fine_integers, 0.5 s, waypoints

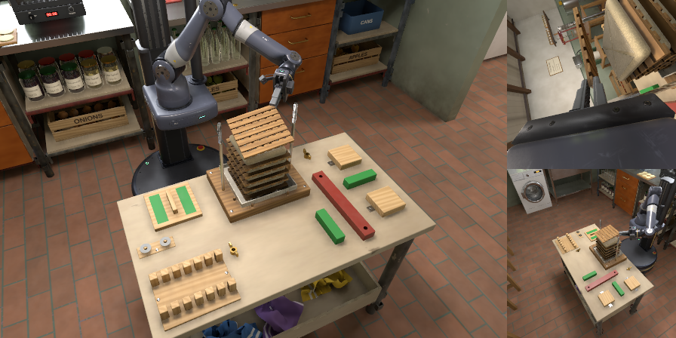R 570 230 312, 71 -67 -20, -14 15 -98, 10. Base. Camera 1510 -292 1055, -64 31 -70, 42 91 1
56978,23033,31178,-8212,19353,-15717,963,0,0,0

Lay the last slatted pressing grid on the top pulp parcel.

54438,23483,25706,-7262,17600,-17622,36,-1,2,1
